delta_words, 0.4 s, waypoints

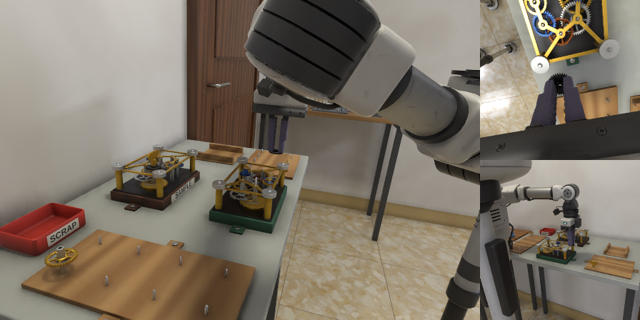R 92 186 646, 0 100 0, -96 0 29, 11. Base. Camera 294, 2 33 94, 100 -6 0

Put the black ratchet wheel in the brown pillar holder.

R right 52 down 40 away 135 tipaway 0 close 2 B500500500
